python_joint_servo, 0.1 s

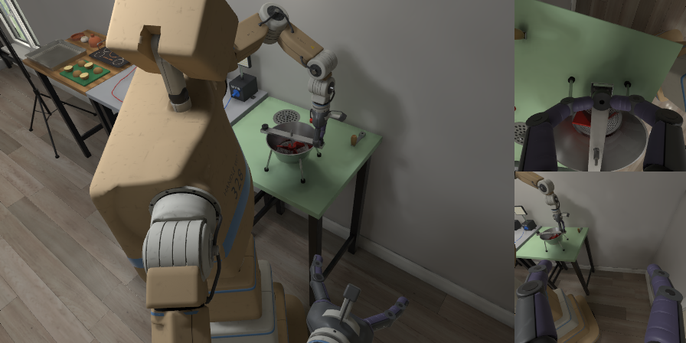R joints -4 57 54 133 -84 34 173, 302 -302 465, 44 80 -41, 84 -53 -12, 126, tips 0 -74 146, 0 74 147. L joints 95 56 -127 96 -57 0 -164, 350 423 150, -1 0 -100, -40 -92 0, 19, tips 0 20 130, 0 -16 131. Torso joints 692. Base. Camera 185 -606 1046, -5 71 -70, 99 -3 -10
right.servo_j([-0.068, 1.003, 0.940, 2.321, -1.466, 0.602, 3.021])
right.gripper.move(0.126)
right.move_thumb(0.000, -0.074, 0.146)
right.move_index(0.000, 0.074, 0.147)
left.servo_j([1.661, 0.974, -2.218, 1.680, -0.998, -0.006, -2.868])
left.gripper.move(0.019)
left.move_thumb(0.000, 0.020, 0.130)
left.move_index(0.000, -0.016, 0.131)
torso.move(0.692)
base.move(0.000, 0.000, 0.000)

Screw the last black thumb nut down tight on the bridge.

right.servo_j([-0.067, 1.004, 0.940, 2.321, -1.465, 0.602, 3.022])
left.servo_j([1.661, 0.974, -2.217, 1.679, -0.998, -0.007, -2.866])
left.gripper.move(0.005)
left.move_thumb(0.000, 0.019, 0.130)
left.move_index(0.000, -0.015, 0.131)
